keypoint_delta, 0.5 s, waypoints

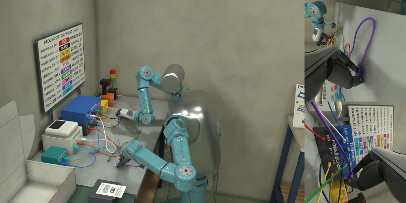R -178 879 1790, -54 49 68, -75 -64 -14, 5, tips 15 33 124, 16 60 126, 7 45 65. L -134 960 1377, -56 82 8, -15 0 -99, 3, tips 15 -33 125, 16 -60 126, 7 -44 74. Base. Camera 974, 2 40 92, 100 -4 0

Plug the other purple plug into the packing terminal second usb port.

R499500500497498499504504501t501508498i501493498m500500500 L499502501499501496501501505t502502499i499494501m500500500
